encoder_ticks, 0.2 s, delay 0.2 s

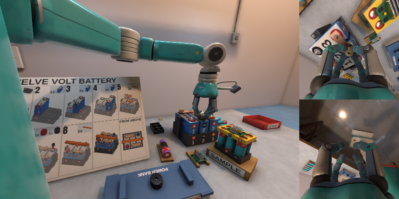R joints 99 98 -80 122 113 -92 -100, 350 -375 283, 0 0 -100, -82 58 0, 31, tips 0 -23 124, 22 0 123, 0 22 123, -22 0 123. L joints 84 43 -77 77 -88 84 -61, 544 185 121, 0 0 -100, -37 -93 0, 16, tips 0 15 122, 15 0 122, 0 -15 122, -15 0 122. Torso joints 432. Base. Head 46 14. Camera 142 67 275, 67 70 -25, 72 -70 0
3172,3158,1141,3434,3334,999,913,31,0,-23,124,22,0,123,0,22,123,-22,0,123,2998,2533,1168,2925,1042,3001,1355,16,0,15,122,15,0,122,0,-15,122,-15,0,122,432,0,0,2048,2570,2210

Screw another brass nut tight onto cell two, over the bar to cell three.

3172,3158,1141,3435,3334,999,914,31,0,-23,124,22,0,123,0,22,123,-22,0,123,2995,2532,1176,2922,1040,3009,768,1,0,4,116,-1,0,113,0,3,112,1,0,113,432,0,0,2048,2569,2210
